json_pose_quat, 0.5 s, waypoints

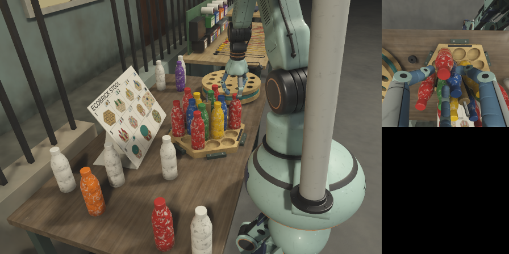R 204 -364 201, 0 -1 -100, 49 87 -1, 47, tips 0 -32 147, 27 16 146, -27 16 146. Base. Camera 2 716 724, 30 -79 -54, -94 -33 -4
{"arm": {"position": [0.204, -0.364, 0.201], "rotation": [0.001, 0.253, 0.967, -0.004], "gripper": 0.047, "thumb": [0.000, -0.032, 0.147], "index": [0.027, 0.016, 0.146], "middle": [-0.027, 0.016, 0.146]}, "base": [0.000, 0.000, 0.000]}

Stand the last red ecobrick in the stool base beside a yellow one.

{"arm": {"position": [0.234, -0.257, 0.229], "rotation": [0.000, 0.253, 0.967, -0.003], "gripper": 0.050, "thumb": [0.000, -0.033, 0.147], "index": [0.028, 0.017, 0.146], "middle": [-0.028, 0.017, 0.146]}}
